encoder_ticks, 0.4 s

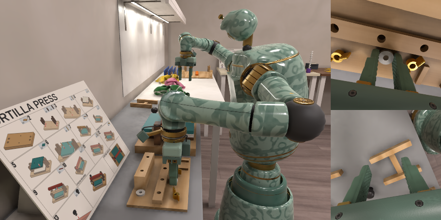R joints 142 65 -106 127 -107 119 -53, 393 -279 182, 1 0 -100, -96 29 -1, 50. L joints 137 98 -125 116 -131 111 -16, 373 488 20, -1 0 -100, 1 -100 0, 23. Torso joints 227. Base. Camera 311 1071 397, 14 -95 -29, -99 -14 -1
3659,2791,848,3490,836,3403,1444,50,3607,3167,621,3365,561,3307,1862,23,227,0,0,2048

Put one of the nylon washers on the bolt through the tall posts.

3660,2791,848,3490,836,3403,1444,50,3606,3163,677,3367,549,3378,1826,0,227,0,0,2048
